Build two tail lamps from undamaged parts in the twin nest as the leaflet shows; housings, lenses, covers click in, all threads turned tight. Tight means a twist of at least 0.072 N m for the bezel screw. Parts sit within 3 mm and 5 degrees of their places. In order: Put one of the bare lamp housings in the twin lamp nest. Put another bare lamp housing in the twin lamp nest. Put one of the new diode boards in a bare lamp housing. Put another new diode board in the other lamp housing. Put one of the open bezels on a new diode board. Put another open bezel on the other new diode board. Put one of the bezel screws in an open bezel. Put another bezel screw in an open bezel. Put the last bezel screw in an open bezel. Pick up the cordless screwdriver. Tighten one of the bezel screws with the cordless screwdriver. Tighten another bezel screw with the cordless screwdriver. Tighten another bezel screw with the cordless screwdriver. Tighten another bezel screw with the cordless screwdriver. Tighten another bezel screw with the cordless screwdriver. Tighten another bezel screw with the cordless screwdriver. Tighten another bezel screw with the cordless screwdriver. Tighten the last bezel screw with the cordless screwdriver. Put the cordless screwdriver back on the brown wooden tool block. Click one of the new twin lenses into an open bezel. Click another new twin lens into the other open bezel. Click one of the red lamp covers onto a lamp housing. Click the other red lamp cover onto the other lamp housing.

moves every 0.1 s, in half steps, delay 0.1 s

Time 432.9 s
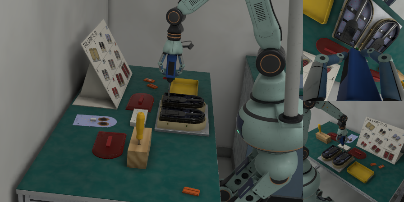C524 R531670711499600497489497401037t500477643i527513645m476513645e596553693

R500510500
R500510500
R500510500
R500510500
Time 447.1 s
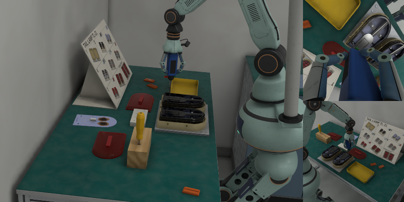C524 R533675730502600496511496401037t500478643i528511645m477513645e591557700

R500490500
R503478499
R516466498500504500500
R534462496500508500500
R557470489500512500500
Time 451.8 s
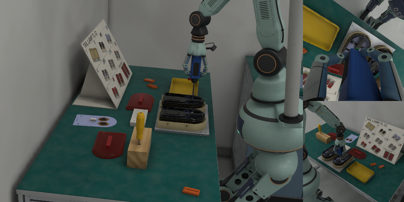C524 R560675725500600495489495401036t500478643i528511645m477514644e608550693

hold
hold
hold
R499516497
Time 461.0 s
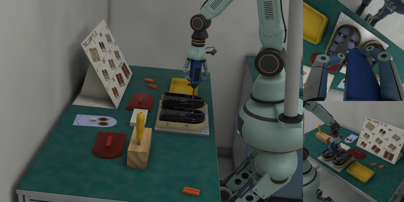C524 R558675710499600495497495400036t500479642i530507645m480517644e612548689

R500500500501464498500
R500500500501468498500
R500498500501482498500i456485472m536475471
R500498500500492500500
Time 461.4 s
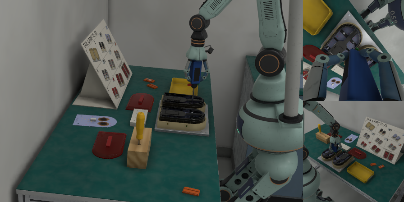C524 R558675710502600496519496402036t500478643i526511645m475512645e611548689

R500498500500496500500i460483472m539478470
hold
R500496500i461481472m540480470
R500496500500498500500
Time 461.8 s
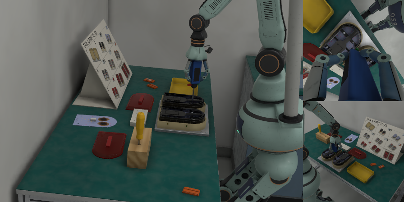C524 R558675710502600496521496402036t500478643i526511645m475512645e611548689

hold
hold
R500486500
R499472497500502500500i461481473m540480470
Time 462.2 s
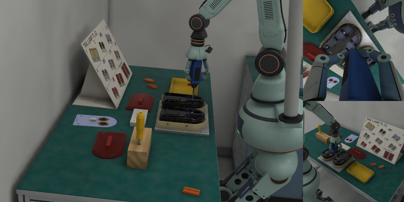C524 R558674710502600496522496403036t500479643i526510645m476513645e612548689

R499454480500508500500
R497446457500516500500
R494464429500528500500
R493490412500536500500
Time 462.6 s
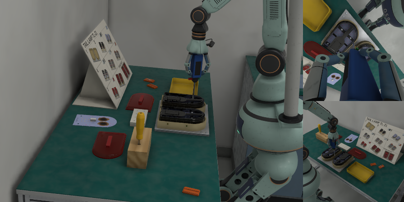C524 R557665701501600496510496401036t500479643i527509645m476514645e621547686

R493510416498534499500
R495520435497528501500i460481473m540480470
R496522462497516501500
R498518484498506499500
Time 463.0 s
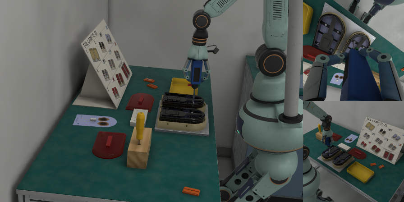C524 R556669687500600497490497401036t500479643i528508645m478515645e620547686

R501512496498502499500
hold
R500500500
Rt499525486i458483472m537478471
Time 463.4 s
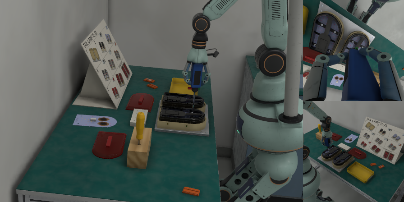C524 R556670686501600496489496401036t500479643i529508645m479516645e618547686

hold
hold
R500504500499500502500
R499508502496500502500
R501510503
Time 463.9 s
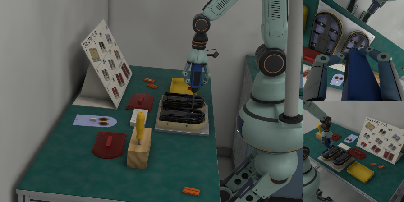C524 R556671686500600495489495401036t500479643i529508645m479516645e617547686

R501510503
R500510500499500502500t499525486i457484472m537477470
R501508498
R502512501
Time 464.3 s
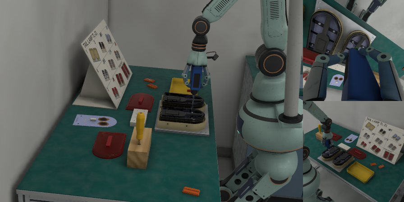C524 R556674687499600494489494401036t500479643i529508645m478515645e616547686

R500518500
R500516500
R501516498m535477473
hold
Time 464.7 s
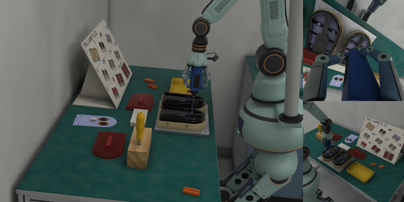C524 R556675687499600494489494401036t500479642i529508645m479515644e615547686

hold
hold
R498516499
hold
